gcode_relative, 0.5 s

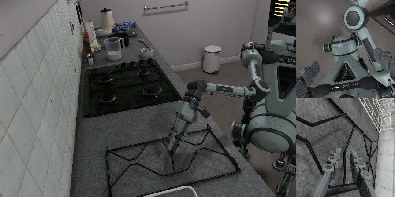R 862 -312 49, 80 -3 -60, 51 -51 69, 22. L 329 -51 261, 0 0 -100, 0 -100 0, 116. Camera 1359 -59 614, -69 -48 -54, -53 85 -7

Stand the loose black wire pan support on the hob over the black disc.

T1 G91 G1 X8.4 Y0.3 Z-7.1 A0.0 B0.0 C0.2 S22.3
